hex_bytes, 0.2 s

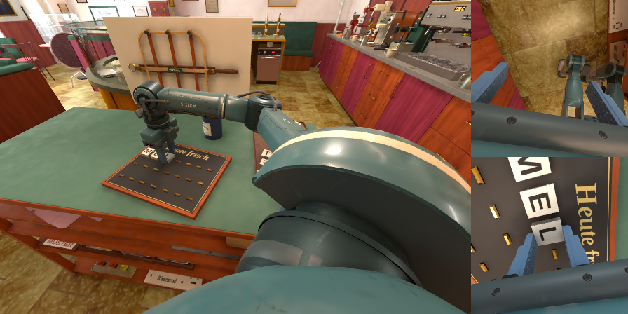R -229 382 466, -1 100 1, 36 0 93, 37. L -430 224 -210, 0 100 0, 57 0 82, 110. Base. Head -55 40. Camera 414, 0 64 77, 100 0 0

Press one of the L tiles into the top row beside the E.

7FF80077F800800800C0D800800800800800800000800800800800800
